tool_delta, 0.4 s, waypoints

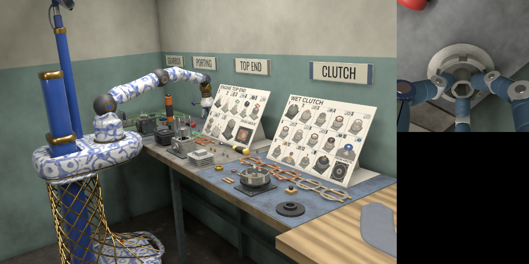R 30 547 2222, 7 100 4, 73 -8 68, 21, tips 0 -19 146, 16 9 145, -16 9 146. Base. Camera 580, -2 27 96, 100 8 0

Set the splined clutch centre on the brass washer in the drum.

R499490476500501492485t500512494i485491492m514491492
